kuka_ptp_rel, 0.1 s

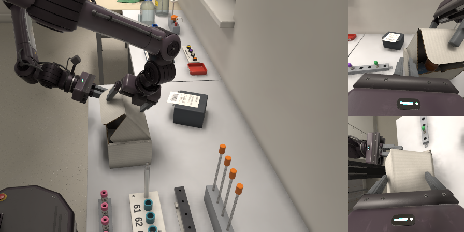R joints 72 16 -109 43 -67 41 -144, 494 -92 167, -39 47 -79, 90 0 -44, 104. L joints 16 19 -92 75 62 -21 -141, 451 7 124, 93 -20 -31, -21 -98 0, 13. Torso joints 943. Base. Camera 433 -951 776, 19 77 -60, 98 -19 7

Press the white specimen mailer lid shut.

R: PTP_REL {A1 -0.07, A2 0.42, A3 0.40, A4 0.73, A5 0.28, A6 -0.64, A7 0.14}
R: GRIP(89.5)
L: PTP_REL {A1 -0.02, A2 -0.58, A3 0.17, A4 -1.38, A5 -0.39, A6 0.45, A7 0.71}
